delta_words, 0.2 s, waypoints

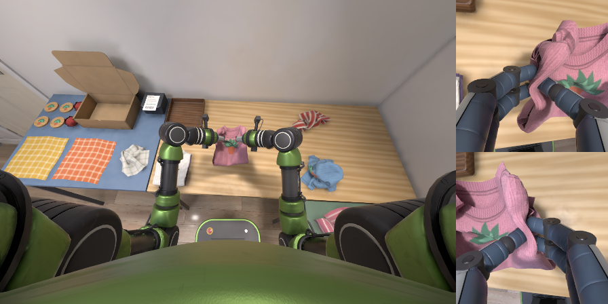R 75 640 380, -17 87 46, 98 19 2, 0, tips 0 -12 144, 12 2 146, -12 3 146. L -59 640 388, 21 86 46, 98 -15 -16, 0, tips 0 13 145, 12 -3 146, -12 -3 147. Base. Head 0 63. Camera 852, 0 89 45, 100 0 0

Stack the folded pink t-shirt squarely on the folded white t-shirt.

R left 1 near 1t500527485i500478487m500478487 L right 0 tipaway 0t500469482i500522487m500524486 B491523500
